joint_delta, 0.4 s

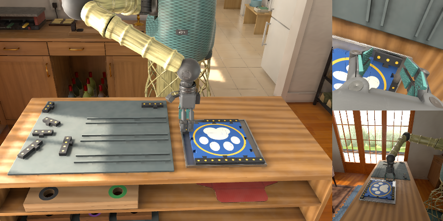R joints 102 24 63 104 -84 -65 -18, 689 22 46, 0 1 -100, -100 -7 0, 82. Torso joints 682. Base. Camera 1680 -42 725, -85 -1 -53, -3 100 2

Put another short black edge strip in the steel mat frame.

R504497502500500496504500 B500500500
